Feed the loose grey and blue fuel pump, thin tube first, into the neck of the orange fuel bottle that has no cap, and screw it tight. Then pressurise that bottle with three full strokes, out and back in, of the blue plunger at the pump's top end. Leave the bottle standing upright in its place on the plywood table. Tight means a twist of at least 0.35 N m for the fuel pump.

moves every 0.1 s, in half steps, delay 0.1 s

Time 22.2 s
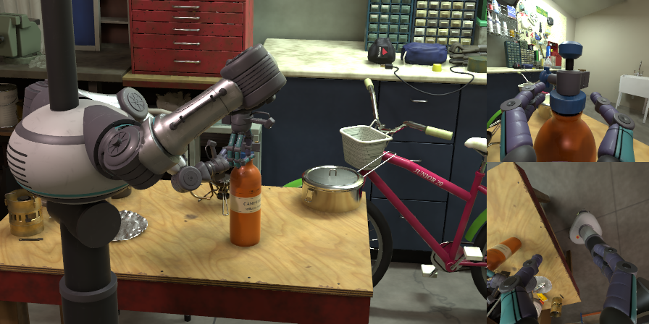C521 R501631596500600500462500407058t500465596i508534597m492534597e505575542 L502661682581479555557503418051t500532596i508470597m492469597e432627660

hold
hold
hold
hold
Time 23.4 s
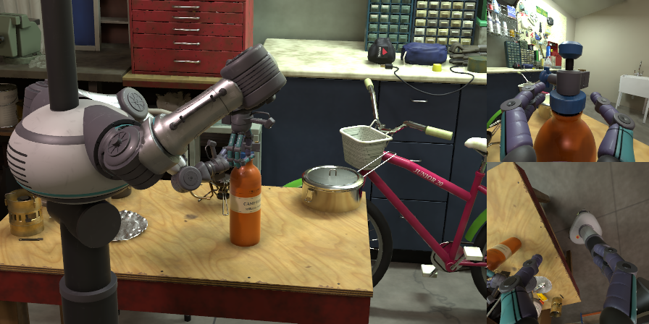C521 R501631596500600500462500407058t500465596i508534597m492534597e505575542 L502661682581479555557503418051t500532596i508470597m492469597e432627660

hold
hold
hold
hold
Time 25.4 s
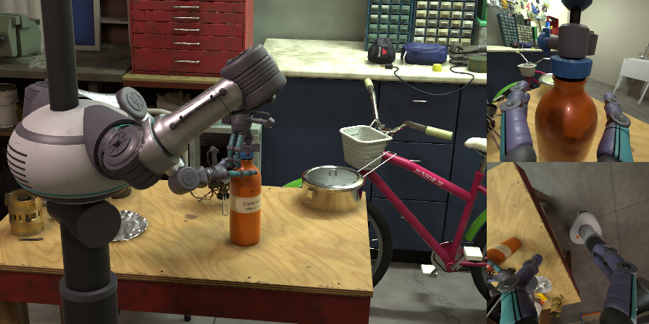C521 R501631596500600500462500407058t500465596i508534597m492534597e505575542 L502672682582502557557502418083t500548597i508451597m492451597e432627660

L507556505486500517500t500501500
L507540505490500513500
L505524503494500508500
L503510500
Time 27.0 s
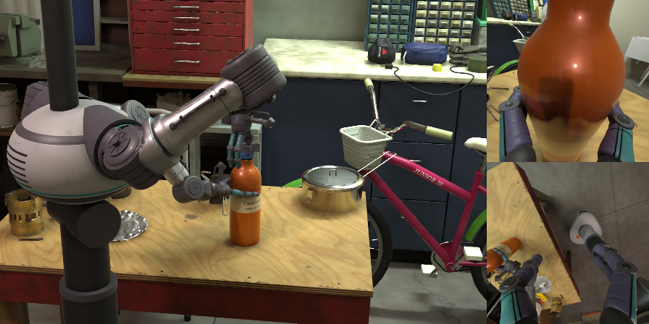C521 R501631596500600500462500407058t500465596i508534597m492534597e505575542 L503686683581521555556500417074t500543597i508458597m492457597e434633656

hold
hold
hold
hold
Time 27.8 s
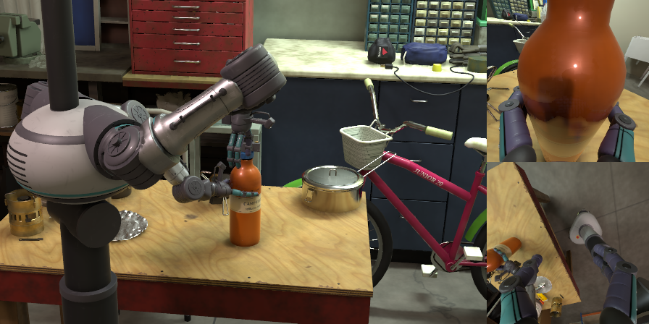C521 R501631596500600500462500407058t500465596i508534597m492534597e505575542 L503686683581521555556500417074t500543596i508458597m492457597e434633656

R487500522500496500500 L494464481500506500500
R479500534500494500500 L484468451502518499500
R474500543500492500500 L472482416502530499500e476478524
R472500548500492500500e493504551 L466492400500536500500
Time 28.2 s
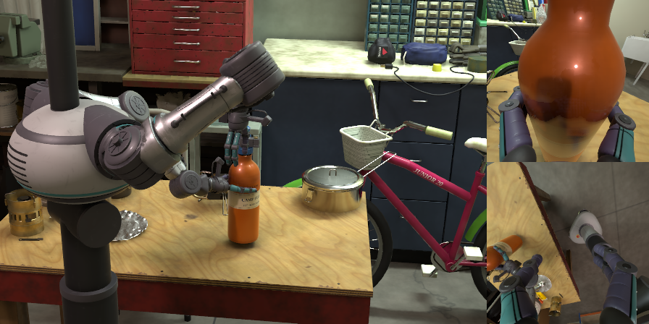C521 R499631600500600500465500406058t500465596i508534597m492534597e504575546 L502681677584521550551500414074t500543596i508458597m492458597e433627659

R474500549500492500500 L467496397500540500500
R475500548500492500500 L467498397500540500500
R475500548500492500500 L467498397499538498500
R472500548500490500500 L468500396499538498500
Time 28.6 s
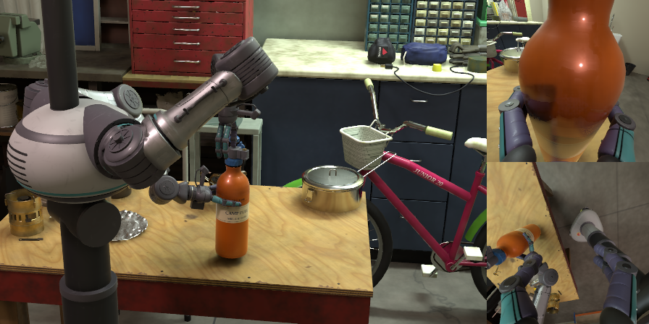C521 R493632611500600500471499404058t500465596i508534597m492534597e502576558 L494681655595521525525500403074t500543596i508458597m492458597e429625662

R474502546500490500500 L469500397500538500500
R478500542502492499500 L472500406500536500500
R480500535502494499500 L475500422500530500500
R485500526 L483502446500520500500
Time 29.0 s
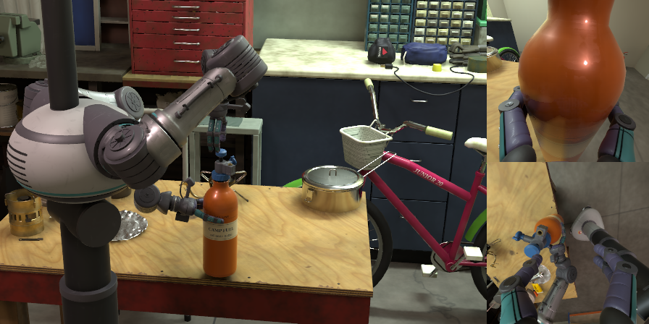C521 R488632621500600500477500403058t500465596i508534597m492534597e498577568 L488681633598521498498500400074t500543596i508458597m492458597e430626661

R490500516500498500500 L490502469500512500500
L495502485
L499500496
hold
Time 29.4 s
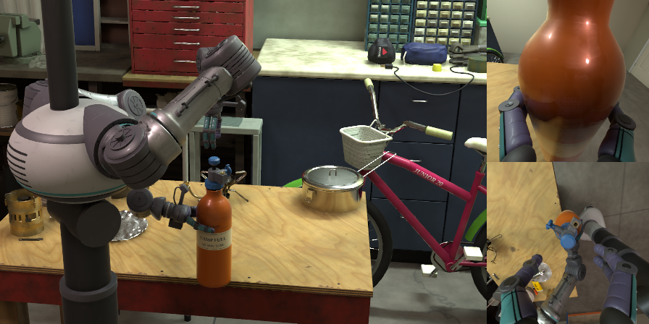C521 R486632625500600500479500402058t500465596i508534597m492534597e496578572 L485682625597521488488500401074t500543596i508458597m492458597e431627660

hold
hold
hold
hold
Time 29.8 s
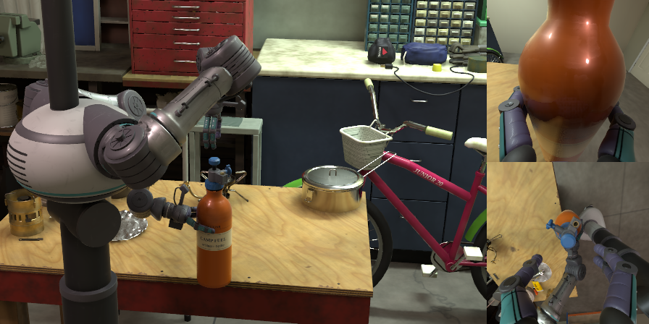C521 R486632625500600500479500402058t500465596i508534597m492534597e496578572 L485682625597521488488500401074t500543596i508458597m492458597e431627660

hold
hold
hold
hold
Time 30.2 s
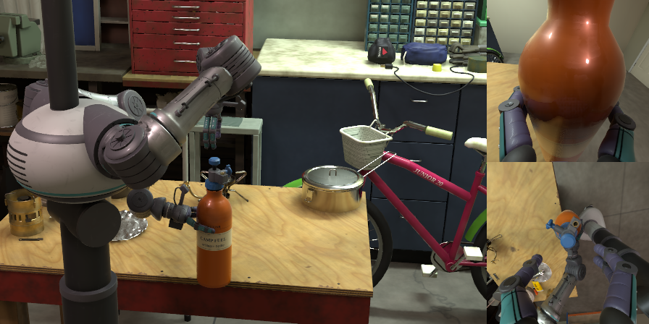C521 R486632625500600500479500402058t500465596i508534597m492534597e496578572 L485682625597521488488500401074t500543596i508458597m492458597e431627660

hold
hold
hold
hold
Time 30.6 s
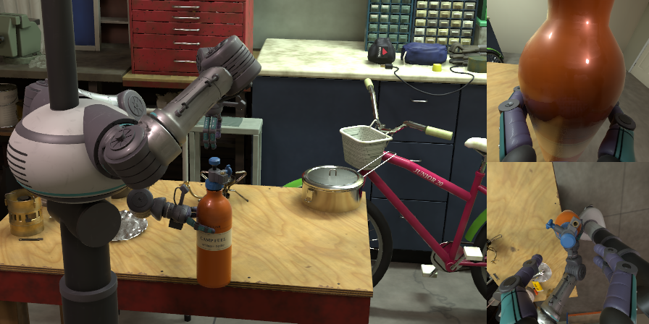C521 R486632625500600500479500402058t500465596i508534597m492534597e496578572 L485682625597521488488500401074t500543596i508458597m492458597e431627660

hold
hold
hold
hold
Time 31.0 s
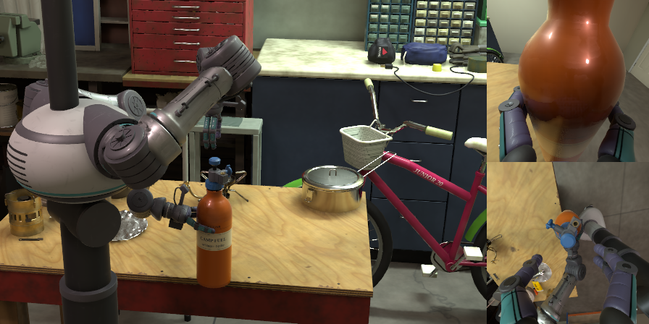C521 R486632625500600500479500402058t500465596i508534597m492534597e496578572 L485682625597521488488500401074t500543596i508458597m492458597e431627660

hold
hold
hold
hold
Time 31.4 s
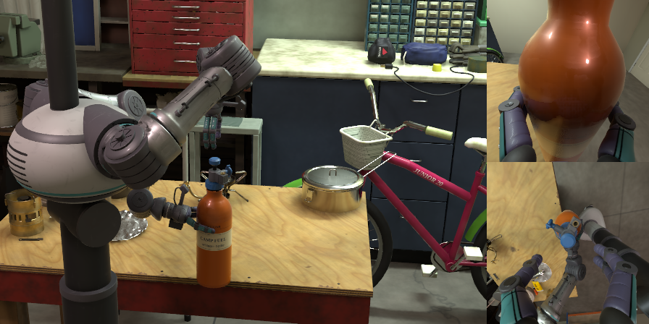C521 R486632625500600500479500402058t500465596i508534597m492534597e496578572 L485682625597521488488500401074t500543596i508458597m492458597e431627660

hold
hold
hold
hold
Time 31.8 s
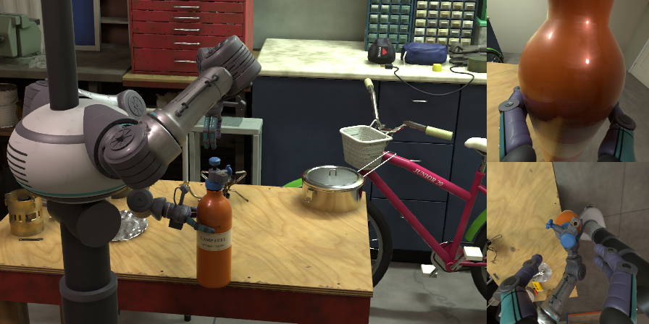C521 R486632625500600500479500402058t500465596i508534597m492534597e496578572 L485682625597521488488500401074t500543596i508458597m492458597e431627660

hold
hold
hold
hold
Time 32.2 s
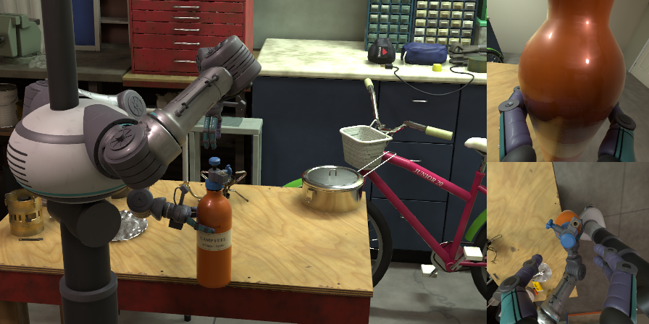C521 R486632625500600500479500402058t500465596i508534597m492534597e496578572 L485682625597521488488500401074t500543596i508458597m492458597e431627660

hold
hold
hold
hold
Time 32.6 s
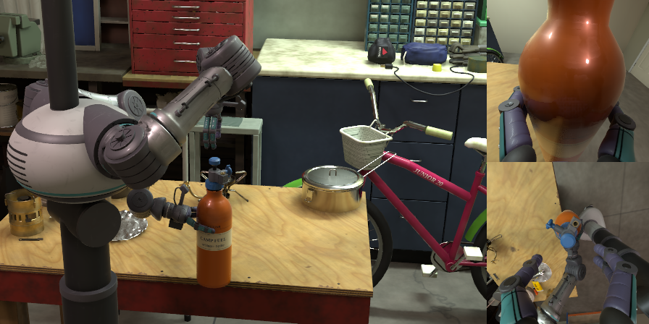C521 R486632625500600500479500402058t500465596i508534597m492534597e496578572 L485682625597521488488500401074t500543596i508458597m492458597e431627660

hold
hold
hold
hold
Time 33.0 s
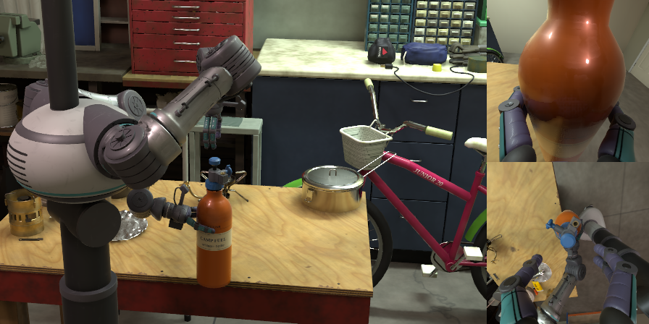C521 R486632625500600500479500402058t500465596i508534597m492534597e496578572 L485682625597521488488500401074t500543596i508458597m492458597e431627660

hold
hold
hold
hold
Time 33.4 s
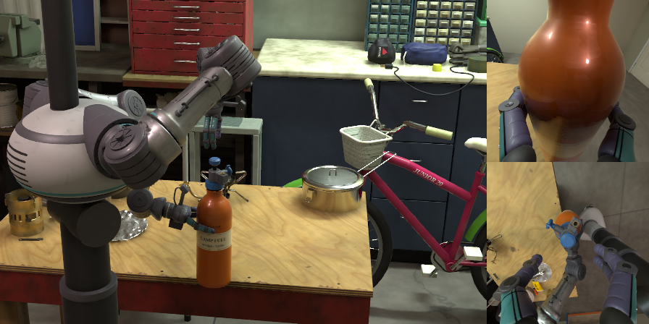C521 R486632625500600500479500402058t500465596i508534597m492534597e496578572 L485682625597521488488500401074t500543596i508458597m492458597e431627660

hold
hold
hold
hold
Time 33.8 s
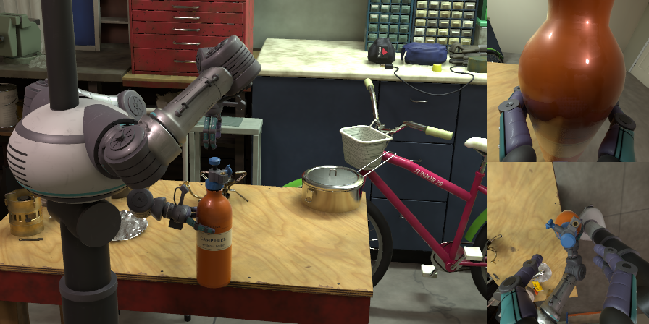C521 R486632625500600500479500402058t500465596i508534597m492534597e496578572 L485682625597521488488500401074t500543596i508458597m492458597e431627660

hold
hold
hold
hold
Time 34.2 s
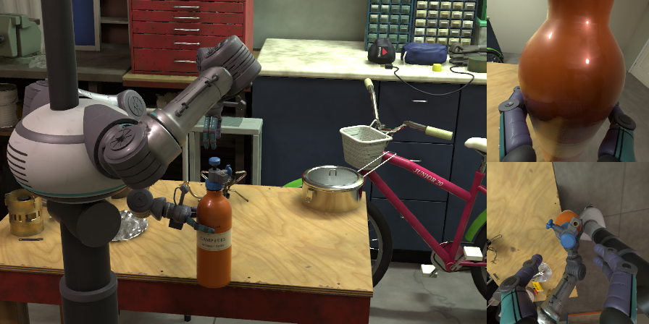C521 R486632625500600500479500402058t500465596i508534597m492534597e496578572 L485682625597521488488500401074t500543596i508458597m492458597e431627660

hold
hold
hold
hold
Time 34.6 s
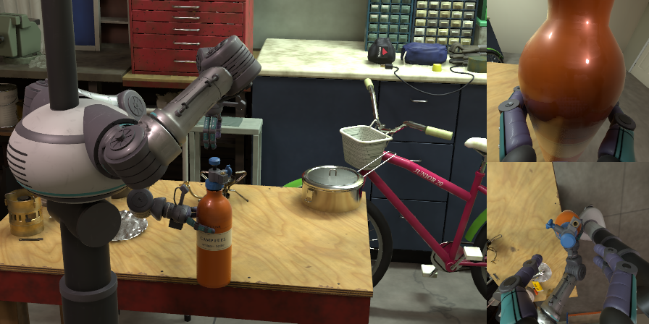C521 R486632625500600500479500402058t500465596i508534597m492534597e496578572 L485682625597521488488500401074t500543596i508458597m492458597e431627660

hold
hold
Lt500464497i500526500
hold
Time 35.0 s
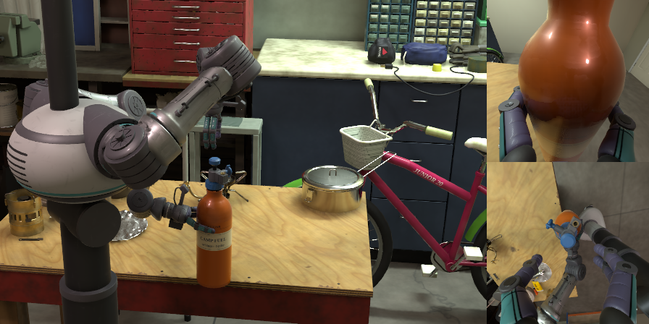C521 R486632625500600500479500402058t500465596i508534597m492534597e496578572 L485682625597521488488500401074t500543596i508458597m492458597e431627660

hold
hold
hold
hold
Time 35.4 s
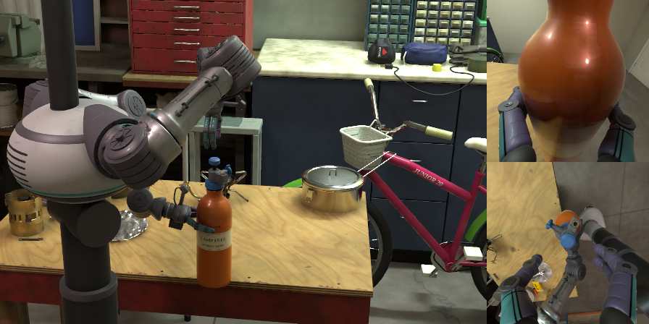C521 R486632625500600500479500402058t500465596i508534597m492534597e496578572 L485682625597521488488500401074t500543596i508458597m492458597e431627660

hold
hold
hold
hold
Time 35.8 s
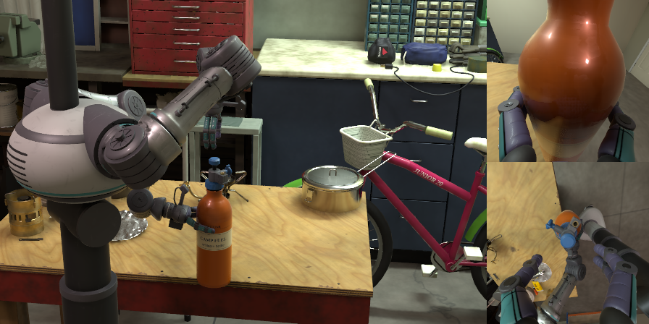C521 R486632625500600500479500402058t500465596i508534597m492534597e496578572 L485682625597521488488500401074t500543596i508458597m492458597e431627660

hold
hold
hold
hold
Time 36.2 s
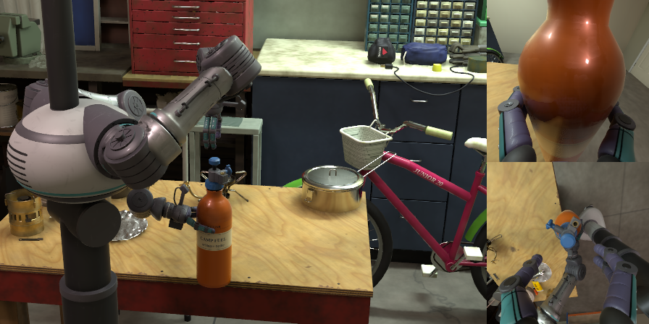C521 R486632625500600500479500402058t500465596i508534597m492534597e496578572 L485682625597521488488500401074t500543596i508458597m492458597e431627660

hold
hold
hold
hold
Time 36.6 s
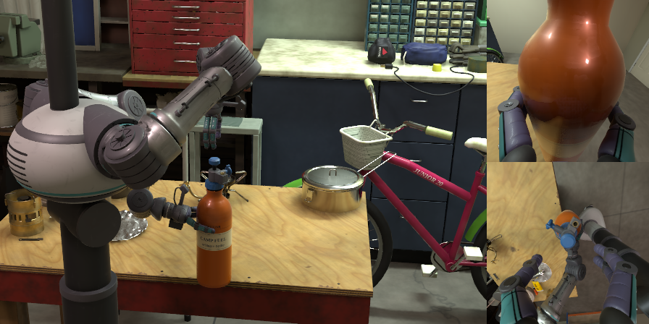C521 R486632625500600500479500402058t500465596i508534597m492534597e496578572 L485682625597521488488500401074t500543596i508458597m492458597e431627660

hold
hold
hold
hold
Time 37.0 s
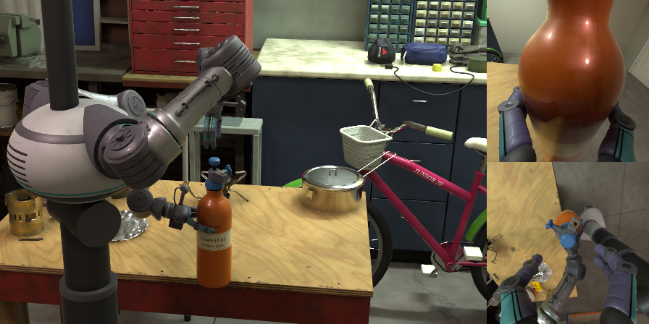C521 R486632625500600500479500402058t500465596i508534597m492534597e496578572 L485682625597521488488500401074t500543596i508458597m492458597e431627660

hold
hold
hold
hold
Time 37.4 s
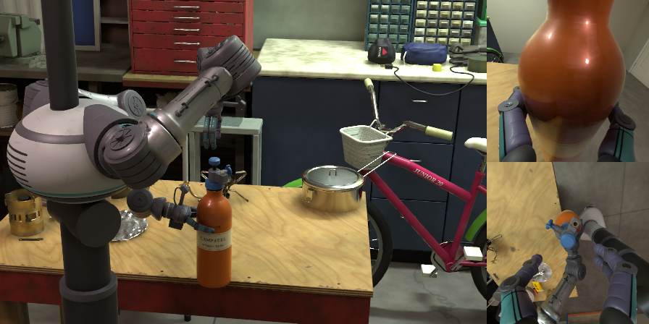C521 R486632625500600500479500402058t500465596i508534597m492534597e496578572 L485682625597521488488500401074t500543596i508458597m492458597e431627660

hold
hold
hold
hold
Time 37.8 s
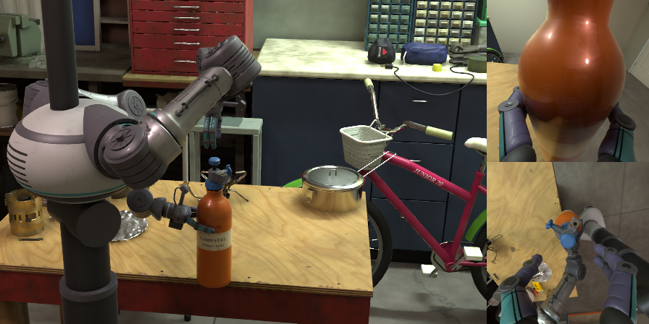C521 R486632625500600500479500402058t500465596i508534597m492534597e496578572 L485682625597521488488500401074t500543596i508458597m492458597e431627660

hold
hold
R502516499500498500500t500502500i500499500m500499500
R500536497500496500500i500498500m500498500
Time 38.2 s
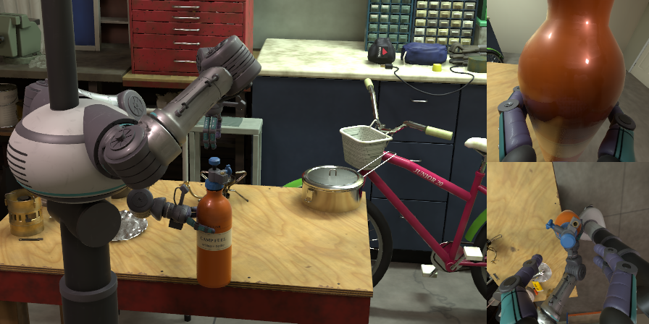C521 R486632625500600500479500402058t500465596i508534597m492534597e496578572 L485682625597521488488500401074t500543596i508458597m492458597e431627660

R500556497500496500500
R500570497t500501500
R502574499t500504500i500497500m500497500
R500568500t500500501i500498500m500498500e510536512
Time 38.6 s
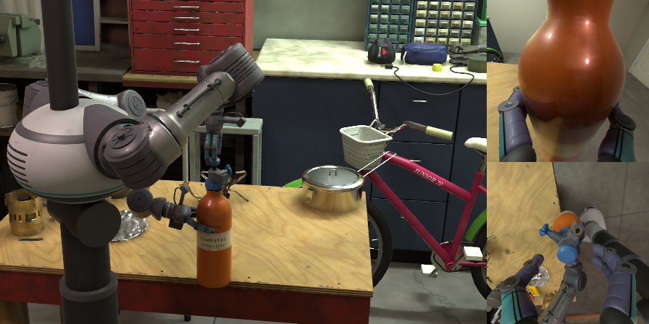C521 R486643625500600499481499402054t500467596i508533597m492533597e497583574 L485682625597521488488500401074t500543596i508458597m492458597e431627660

R499550498t500501500i500497500m500497500
R499534498t500507500i500493500m500493500
R499520498t500499500i500499500m500499500
R500510500t500499500i500502500m500502500
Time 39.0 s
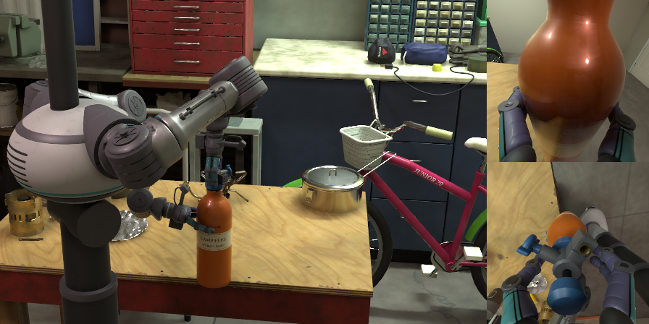C521 R486655625500600499481499402048t500470596i508529597m492529597e499589576 L485682625597521488488500401074t500543596i508458597m492458597e431627660

R500504500i500503500m500503500
hold
R499500498
Rt500503500i500496500m500496500
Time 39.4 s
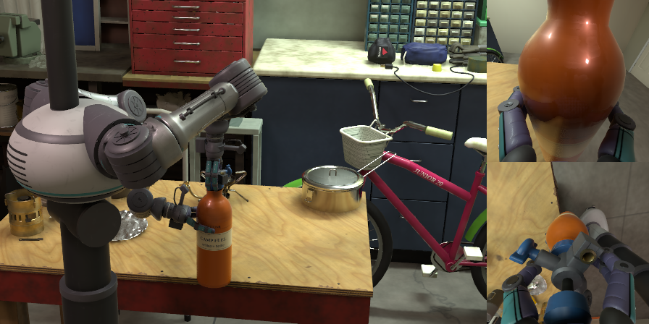C521 R487657625500600499481500402050t500469596i508530597m492530597e499589576 L485682625597521488488500401074t500543596i508458597m492458597e431627660

Rt500507500i500492500m500492500
Rt500510500i500490500m500490500
Rt500510500i500495500m500495500
Rt500499500i500495500
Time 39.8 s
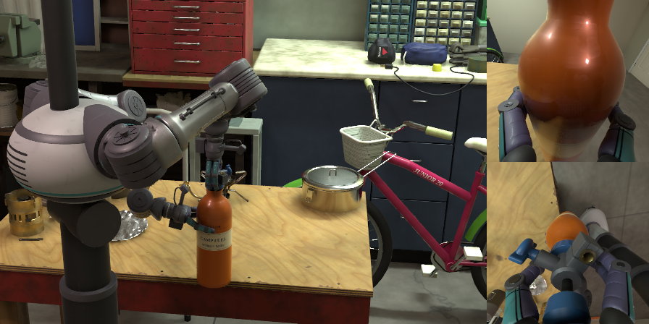C521 R486657625500600499481500402038t500474596i508524597m492524597e499589576 L485682625597521488488500401074t500543596i508458597m492458597e431627660

Rt500505499m500495500
Rt500518495i500487497m500486497
Rt500529488i500480493m500479493
Rt500531485i500478491m500476491
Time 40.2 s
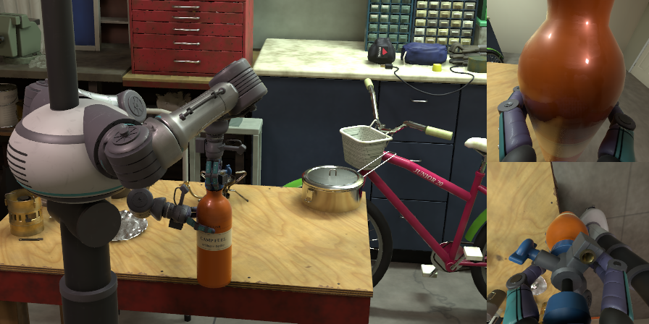C521 R486657625500600499481500402035t500476596i508521597m492522597e499589576 L485682625597521488488500401074t500543596i508458597m492458597e431627660

Rt500531485i500477491m500475491
Rt500530486
hold
hold
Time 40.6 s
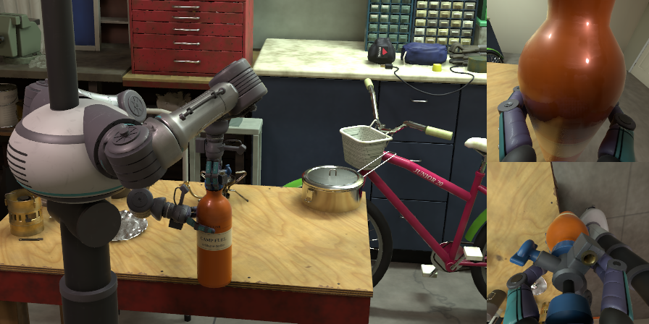C521 R486657625500600499481499402033t500477596i508520596m492522597e499590577 L485682625597521488488500401074t500543596i508458597m492458597e431627660

hold
hold
R499498498
hold
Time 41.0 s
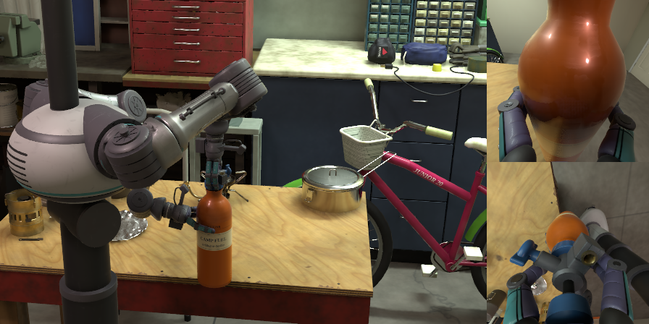C521 R486657625500600499481499402033t500477596i508520596m492522597e499590577 L485682625597521488488500401074t500543596i508458597m492458597e431627660

hold
hold
hold
hold
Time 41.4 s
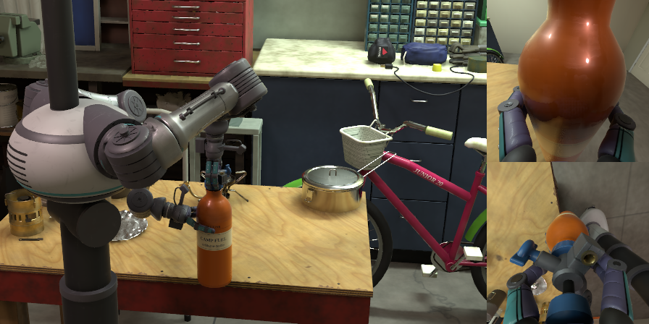C521 R486657625500600499481500402033t500477596i508520596m492522597e499589576 L485682625597521488488500401074t500543596i508458597m492458597e431627660

hold
R499498498500520500500
R499498498500544500500
R499498498500568500500
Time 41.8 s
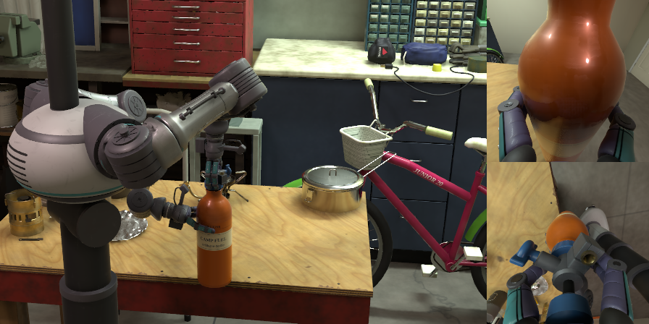C521 R486657625500600499476499403033t500477596i508520596m492522597e498589577 L485682625597521488488500401074t500543596i508458597m492458597e431627660

R500498500502588499500
R500498500502598499500
R499498498500598500500
R499498498500598500500e488488505
